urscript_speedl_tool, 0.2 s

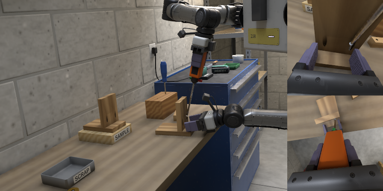R 198 189 1261, -24 97 9, 48 3 88, 42. L 151 432 1249, -91 21 35, 36 0 93, 74. Base. Camera 471, -2 23 97, 100 10 0

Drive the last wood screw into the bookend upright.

speedl(in_tool([-0.001, -0.003, -0.061, 0.00, 0.00, 0.00]), a=5) # right
rq_move(168) # right
speedl(in_tool([0.031, -0.005, -0.005, 0.01, 0.10, 0.00]), a=5) # left
rq_move(54) # left
set_base([0.000, 0.000, 0.00])
